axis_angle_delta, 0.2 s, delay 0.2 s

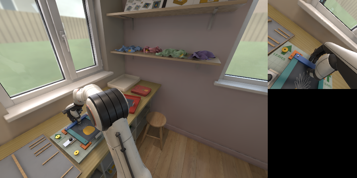R 729 29 849, -3 0 -100, 96 29 -3, 32, tips 21 39 176, 33 93 178, 9 93 178, -14 58 87, -30 56 79. Base. Camera 9 95 1452, 64 -59 -49, -68 -73 0

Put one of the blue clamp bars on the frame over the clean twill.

position: 0.1 0.0 0.6; rotation: 0.01 -1.00 -0.01 0.6; gripper: 3.4; thumb: 0.0 -0.1 0.0; index: 0.0 0.0 0.0; middle: 0.0 0.0 0.0; ring: 0.0 0.0 0.5; little: 0.0 -0.1 0.4
base: 0.0 0.0 0.0
